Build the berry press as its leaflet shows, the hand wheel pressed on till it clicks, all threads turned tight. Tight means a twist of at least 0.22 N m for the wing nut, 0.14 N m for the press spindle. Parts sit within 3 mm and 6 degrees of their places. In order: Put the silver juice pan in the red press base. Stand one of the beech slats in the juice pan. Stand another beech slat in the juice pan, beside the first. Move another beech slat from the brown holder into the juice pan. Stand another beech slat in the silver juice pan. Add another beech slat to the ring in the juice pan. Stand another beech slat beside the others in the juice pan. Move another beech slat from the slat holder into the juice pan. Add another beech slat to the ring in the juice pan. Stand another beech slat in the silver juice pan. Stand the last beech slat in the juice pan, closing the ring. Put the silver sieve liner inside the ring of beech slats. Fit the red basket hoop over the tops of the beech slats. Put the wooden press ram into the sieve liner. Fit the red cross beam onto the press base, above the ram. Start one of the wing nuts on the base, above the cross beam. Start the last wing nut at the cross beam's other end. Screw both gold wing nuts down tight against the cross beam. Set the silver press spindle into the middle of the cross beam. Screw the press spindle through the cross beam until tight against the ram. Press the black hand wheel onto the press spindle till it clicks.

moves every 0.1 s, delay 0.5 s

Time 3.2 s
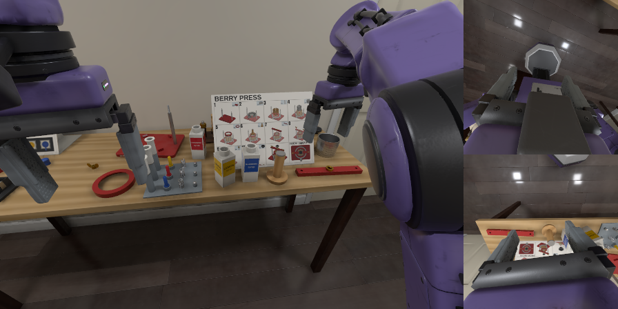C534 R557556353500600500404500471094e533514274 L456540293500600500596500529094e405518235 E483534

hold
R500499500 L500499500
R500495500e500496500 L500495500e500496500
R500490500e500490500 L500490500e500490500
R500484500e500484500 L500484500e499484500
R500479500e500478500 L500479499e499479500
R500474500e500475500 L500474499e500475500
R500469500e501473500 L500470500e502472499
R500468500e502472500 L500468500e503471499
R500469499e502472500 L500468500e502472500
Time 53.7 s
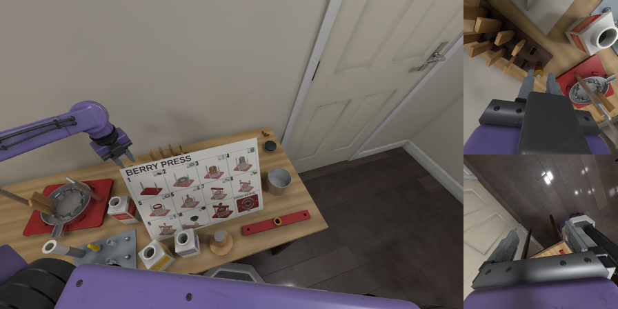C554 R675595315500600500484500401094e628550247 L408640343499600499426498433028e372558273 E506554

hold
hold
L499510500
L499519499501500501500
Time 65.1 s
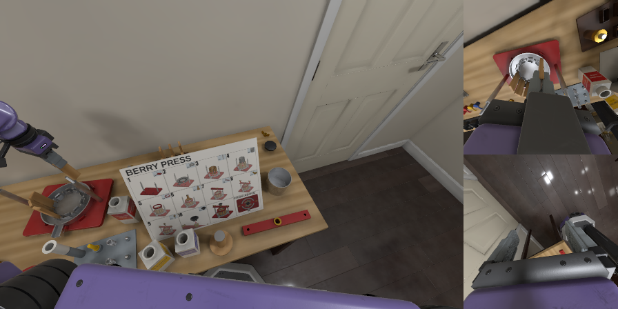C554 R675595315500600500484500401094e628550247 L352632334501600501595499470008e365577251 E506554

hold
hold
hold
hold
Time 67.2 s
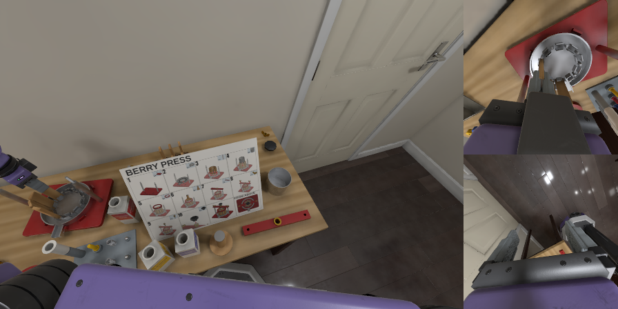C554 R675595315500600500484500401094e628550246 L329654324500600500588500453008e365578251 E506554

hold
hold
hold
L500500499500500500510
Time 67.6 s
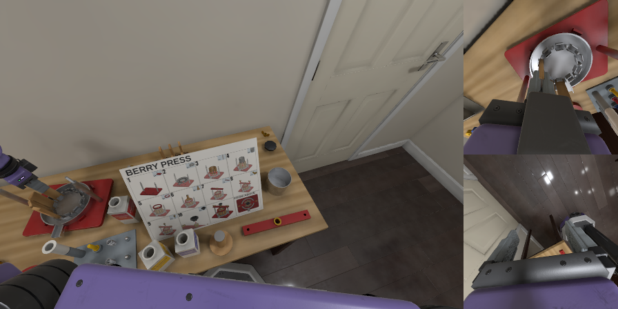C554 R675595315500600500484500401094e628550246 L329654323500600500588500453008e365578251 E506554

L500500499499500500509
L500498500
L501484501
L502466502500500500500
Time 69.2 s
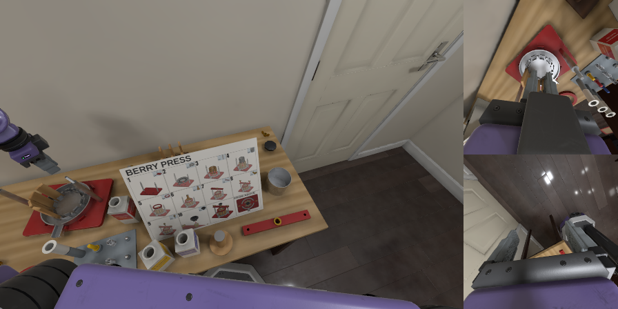C554 R675595315500600500484500401094e628550247 L356631331499600500564500424017e365579248 E506554

L577518521499560499500
L578518521499560499500
L579518522500559499500e526481555
L578518521500555498500e530489554
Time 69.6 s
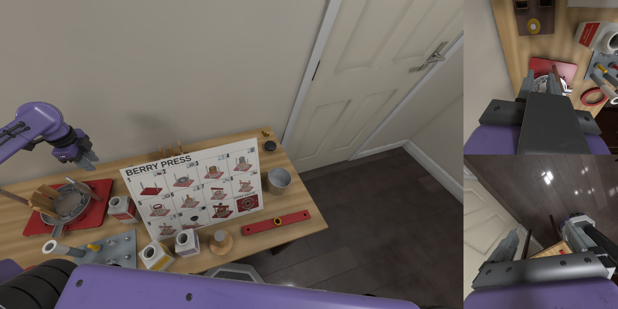C554 R675594315500600500484500401094e628550247 L381637338499600500503500400028e366575255 E506554

L569516518500546498500
L555513514500535498500
L535509509501521499500
L518505504
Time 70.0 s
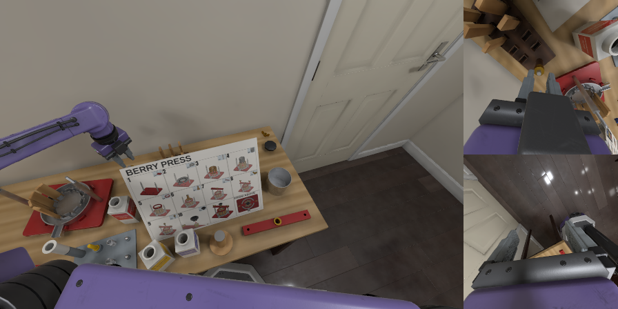C554 R675594315500600500484500401094e628550247 L406642345499600499440499420028e370566271 E506554

hold
L502500499500501499500
L500500500
L500500500
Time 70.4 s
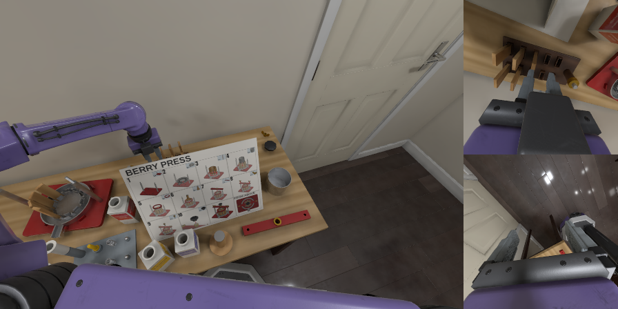C554 R675595315500600500484500401094e627550246 L427647351499600499408499460028e380563287 E506554

hold
L500505500
L500514499
L500523499
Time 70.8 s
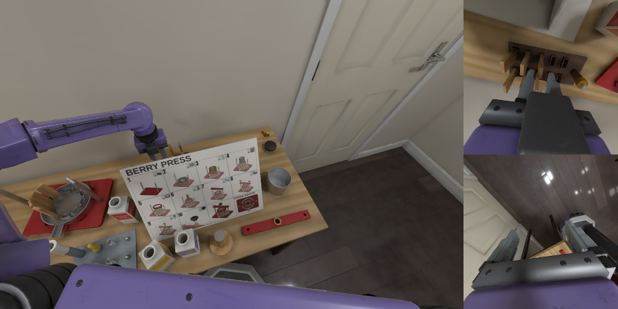C554 R675595315500600500484500401094e628550247 L430648352500600500406500465028e382563290 E506554

L500526500
L500521501
L500513500
L500506500500500500472
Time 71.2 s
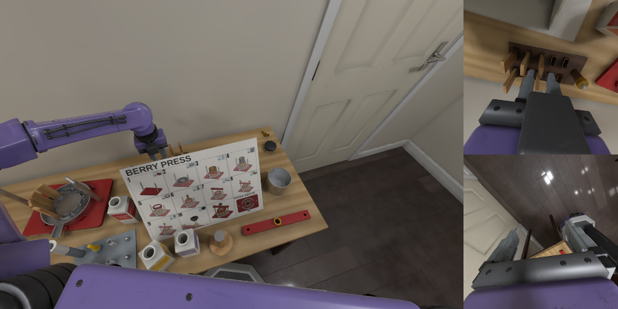C554 R675595315500600500484500401094e628550247 L430649352500600500406500465028e382563290 E506554

L500502499
hold
hold
L499492500
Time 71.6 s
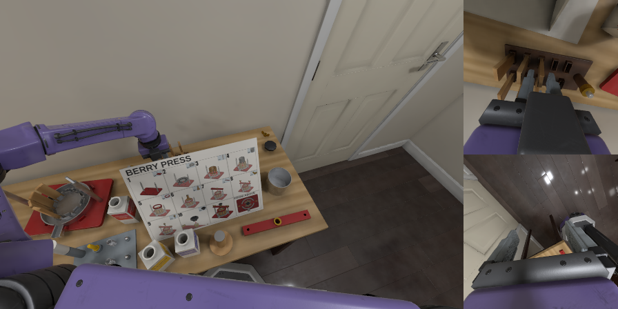C554 R675595315500600500484500401094e628550246 L430656352500600500406500465028e384565292 E506554

L498475499
L491459492500498500500e484490479
L476451479500493500500e473494463
L459457465500484500500
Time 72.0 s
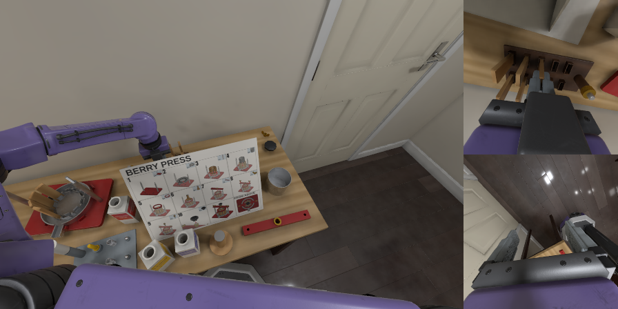C554 R675595315500600500484500401094e628550247 L430657352500600500406500465008e384566292 E506554

L444471454500472500500
L436486448499462500500
L433495446499455500500
L432499446499452501500
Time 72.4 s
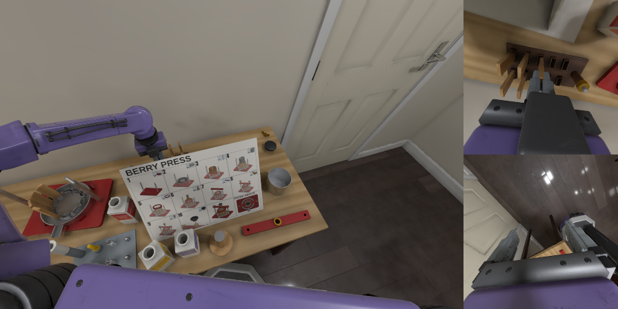C554 R675595315500600500484500401094e628550246 L429649350500600500407500464008e382563290 E506554

L432499448499449501500
L430500449499448501500
L427499451499447500500
L424500455498448500500
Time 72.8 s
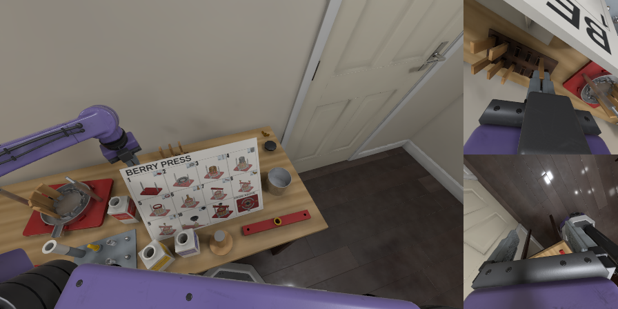C554 R675594315499600500484500401094e628550247 L411639336501600501423501437008e370567269 E506554

L421499460498450501500
L419502468498454501500
L419508478499461501500
L429517487500470501500
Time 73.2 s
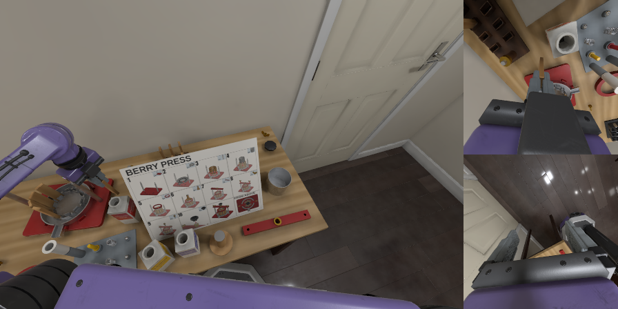C554 R675595315499600500484500401094e628550247 L389639320501600501469501405008e366584241 E506554

L451527493500482501500
L473529497
L489521498
hold
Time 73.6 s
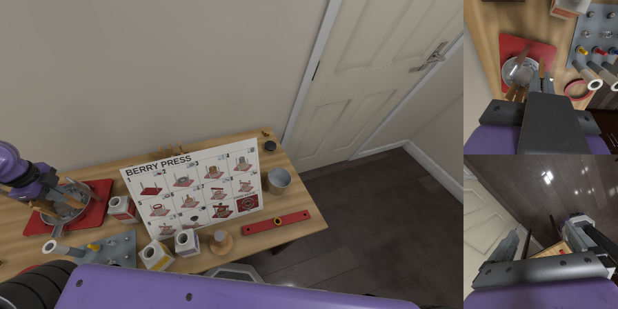C554 R675594315500600500484500401094e628550247 L363639307501600500524500403008e370590225 E506554

hold
hold
hold
L500501500
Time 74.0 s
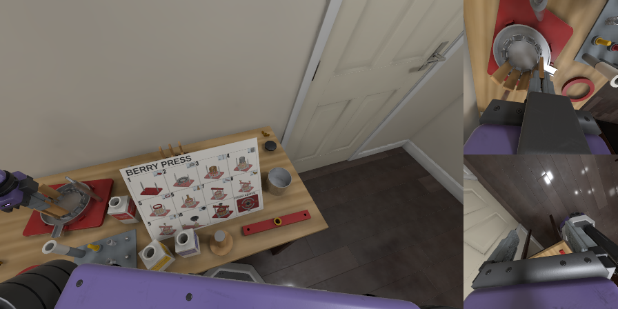C554 R675594315500600500484500401094e628550246 L348647305501600500543500410008e370591224 E506554

L500502500
L500503501500499500500
L500504501
L500506501
L500507500
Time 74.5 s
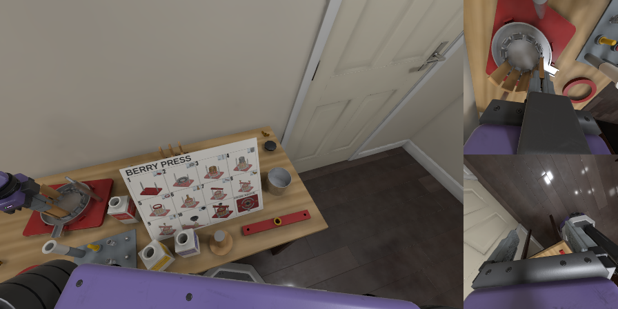C554 R675594315500600500484500401094e628550247 L347648305500600500543500410008e370591224 E506554

L500507500
L500507500
L500507500e501505501
L500507500
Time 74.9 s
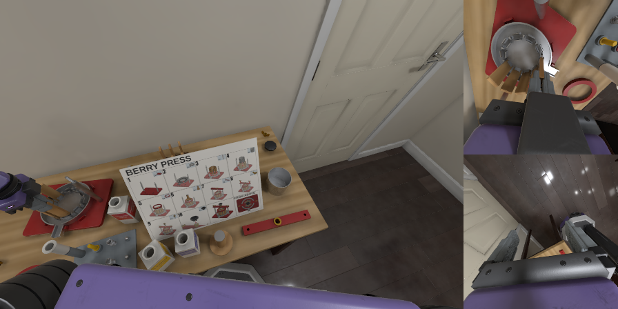C554 R675595315500600500484500401094e628550247 L347649305500600500544500410008e370591224 E506554

L500507500
L500506499
hold
hold
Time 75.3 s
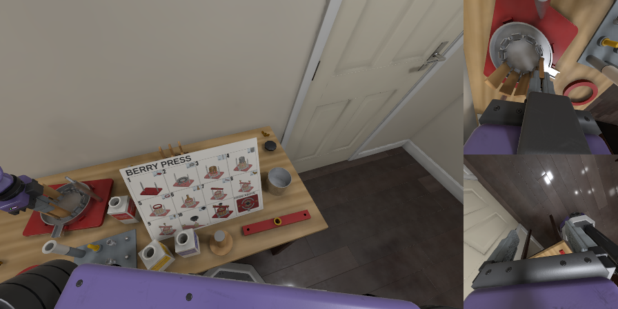C554 R675594315500600500484500401094e628550247 L347651305500600500544500410008e370592224 E506554

L500502500
hold
hold
L500500500
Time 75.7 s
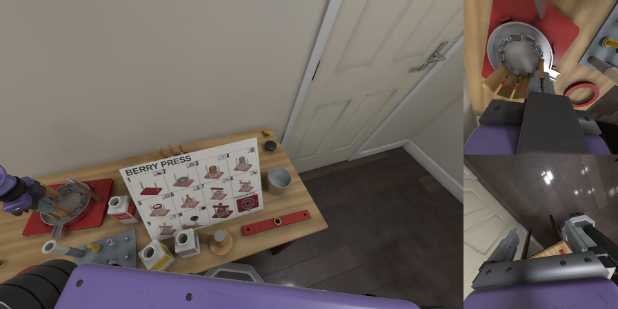C554 R675594315500600500484500401094e628550247 L347653305500600500544500410008e370593225 E506554

hold
hold
hold
L500500500500500500510
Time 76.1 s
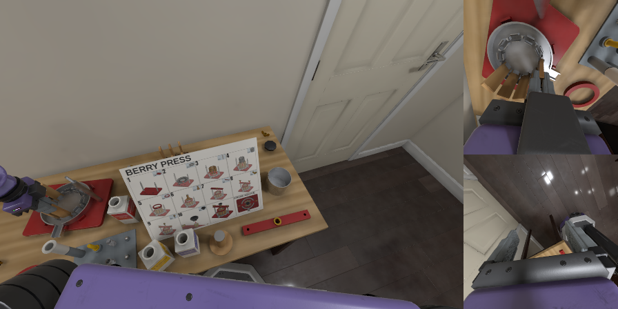C554 R675594315500600500484500401094e628550247 L347653305500600500544500410008e370593225 E506554

L500500500500500500509
hold
hold
L500498500
L500485500
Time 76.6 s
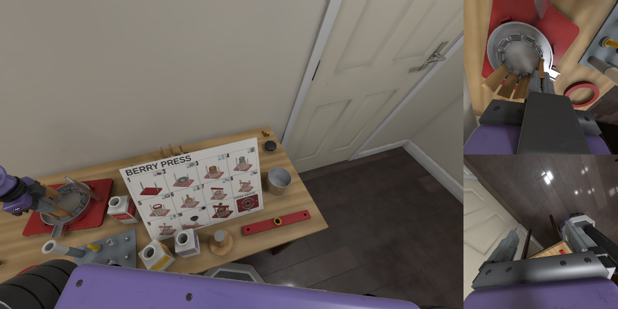C554 R675594315500600500484500401094e628550247 L347653305500600500544500410008e370593224 E506554

L501467501
L506446505500494500500
L513432510500487500500
L527431521499479500500
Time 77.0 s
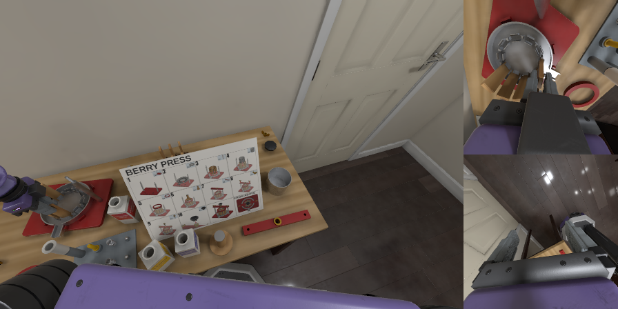C554 R675594315500600500484500401094e628550247 L347653305500600500544500410017e370593225 E506554

L540440532499474500500
L553457543499471500500
L561474549500469500505
L565491552500467499500
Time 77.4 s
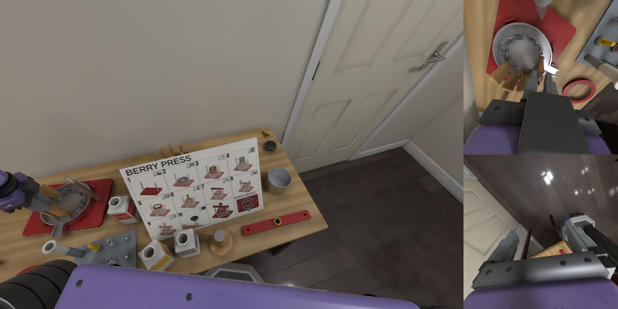C554 R675594315500600500484500401094e628550247 L348645305500600500545500411017e370590224 E506554

L567502553500466499510
L567511552500466499500
L567515552500466500500
L566519552501466500500
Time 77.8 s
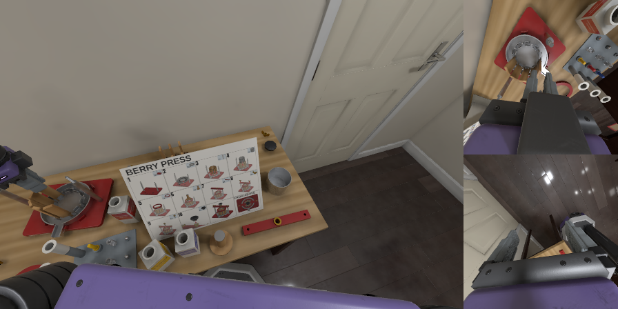C554 R675594315500600500484500401094e628550247 L358624314500600500567500426017e366581232 E506554

L566522552501466500500
L565525552501466500500
L564528551501467500500
L560533549501469500500
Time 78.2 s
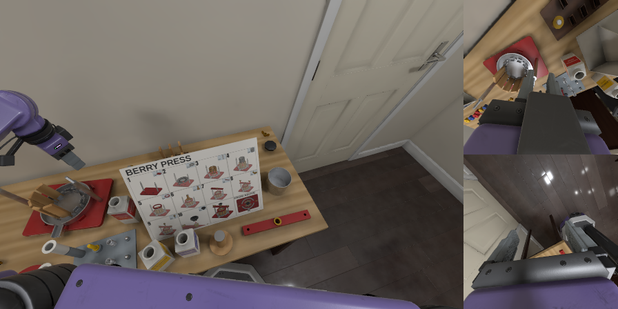C554 R675594315500600500484500401094e628550247 L380623331500600499590500456028e365574250 E506554

L556538546501472500500
L543540536501477500500
L529538524502483500500
L514527513502489500500
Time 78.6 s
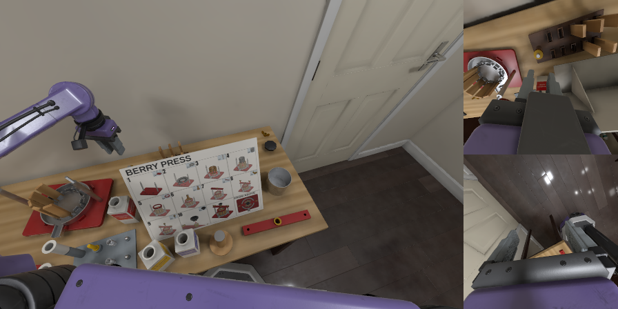C554 R675594315500600500484500401094e628550246 L402629348500600499600500493028e371569272 E506554

hold
hold
hold
hold
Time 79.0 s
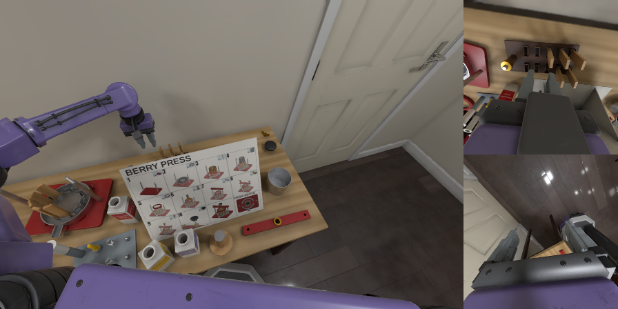C554 R675594315500600500484500401094e628550246 L421641363500600498597501526028e383568292 E506554

hold
L498510500
L497520500
Re500500500 L497526500e502513502
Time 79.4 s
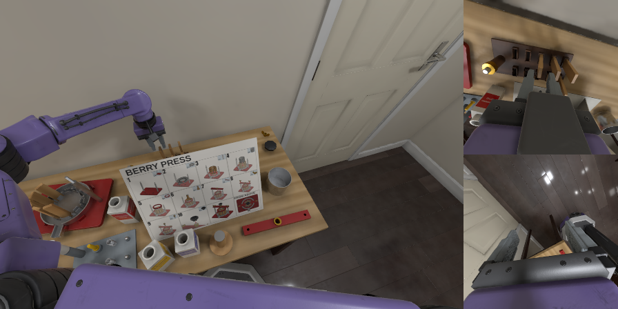C554 R675594315500600500484500401094e628550247 L425648367500600500594500535028e387570296 E506554

L499524500500500499500
L500517500
L500509500500500500472
L500503500
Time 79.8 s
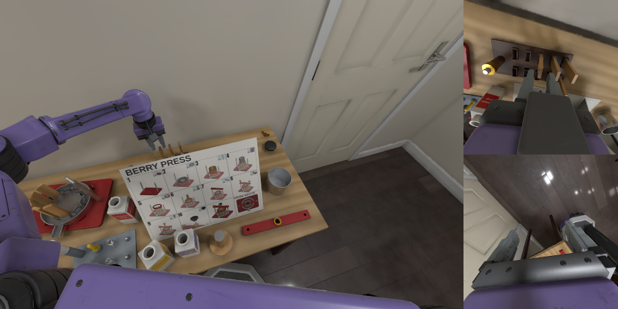C554 R675594315500600500484500401094e628550246 L425648367500600500594500535028e387570296 E506554

hold
hold
L500497500
L499483500
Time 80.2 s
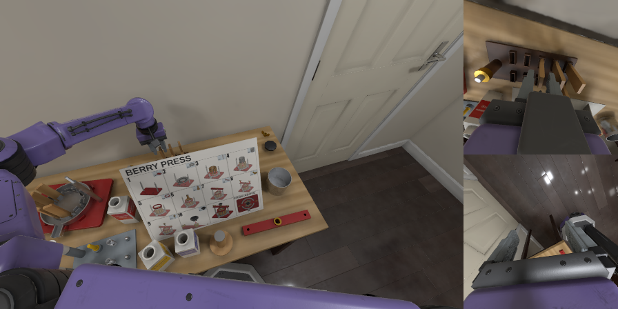C554 R675594315500600500484500401094e628550246 L424656367500600500594500535028e388574296 E506554

L498465499
L490445496
L480436491500501499500e481479479
L462441484500507500500e473485467
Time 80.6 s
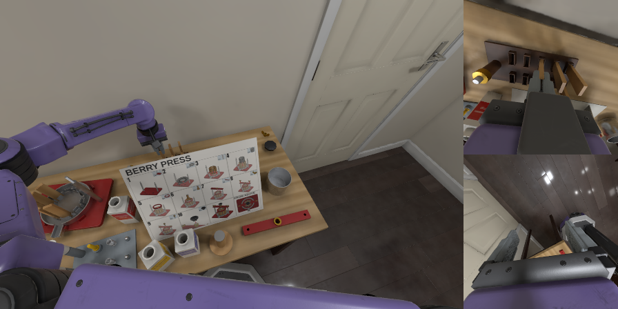C554 R675594315500600500484500401094e628550247 L424657367500600500594500535008e388574297 E506554

L446455477500516500500e469495460
L433474471499527500500e468505455
L426489469499535500500
L423499467499541500500
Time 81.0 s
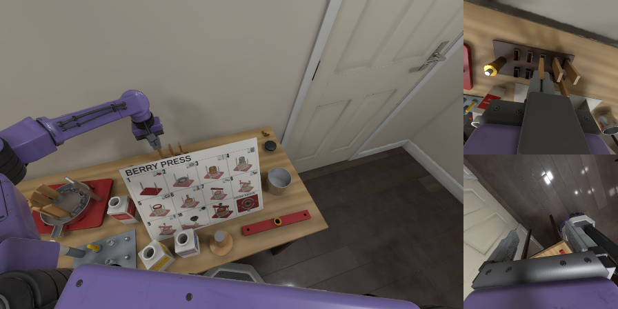C554 R675594315500600500484500401094e628550246 L423645366500600500594500535008e386570295 E506554

L422503467499544501500
L423503466500546501500
L423503467500547501500
L423503467500547500500
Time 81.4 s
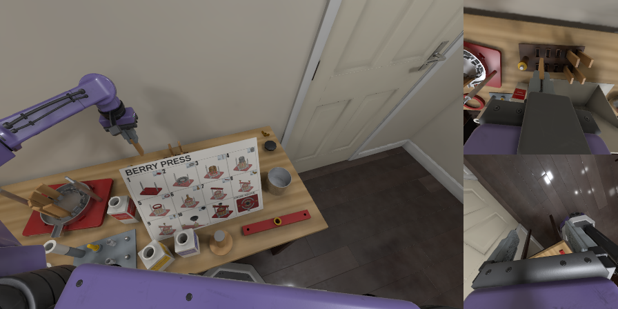C554 R675594315500600500484500401094e628550247 L406631359501600501599499516008e377567283 E506554

L423504467500547500500
L424505467500545501500
L425509468500541501500
L431520470500531501500
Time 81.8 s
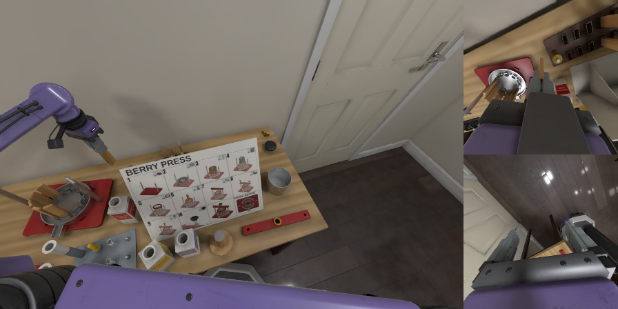C554 R675595315500600500484500401094e628550247 L380631348500600500594500467008e369570267 E506554

L440533474500521501500
L459541482500511501500
L477539491
L492527497500502501500
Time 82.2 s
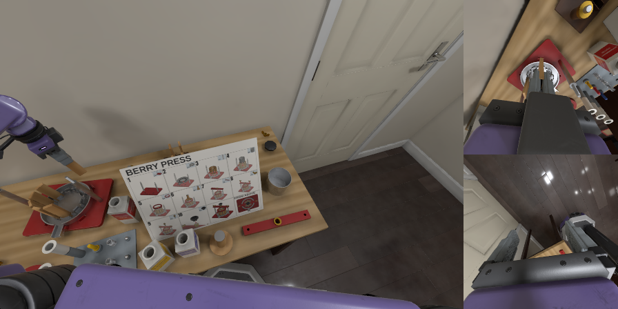C554 R675594315500600500484500401094e628550247 L355633338501600500565500424008e366573255 E506554

hold
L501504500
hold
hold
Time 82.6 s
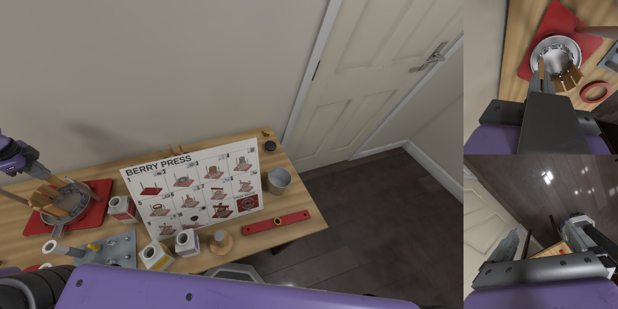C554 R675594315500600500484500401094e628550247 L336643330501600500545500411008e366575252 E506554

hold
L500501501
L500502501
L500504501
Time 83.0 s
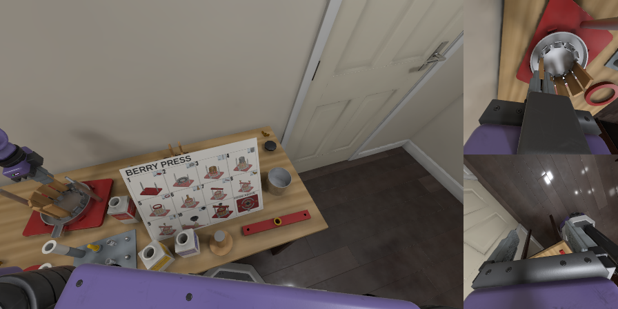C554 R675595315500600500484500401094e628550246 L335648329500600500544500410008e365575253 E506554

L500505501
L500507500
L500507500
L500507500
L500507500
